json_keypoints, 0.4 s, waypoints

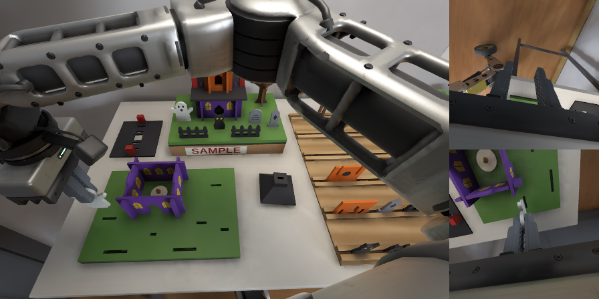R 340 152 125, 0 0 -100, -96 26 0, 4. L 331 401 167, 0 0 -100, 97 -26 0, 34. Base. Head -17 50. Camera 114 -22 437, 61 -19 -77, -29 -96 0
{"right": {"points": [340.6, 152.1, 244.8, 352.0, 148.4, 124.8, 328.6, 154.9, 124.9]}, "left": {"points": [330.7, 400.0, 286.9, 357.1, 393.6, 166.9, 304.9, 407.5, 166.9]}, "base": [0.0, 0.0, 0.000], "head": [-0.296, 0.874]}

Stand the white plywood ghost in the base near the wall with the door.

{"right": {"points": [341.4, 158.7, 200.6, 351.2, 156.1, 80.6, 331.5, 161.4, 80.6]}, "left": {"points": [330.7, 400.1, 286.8, 357.1, 393.6, 166.9, 304.9, 407.5, 166.8]}}
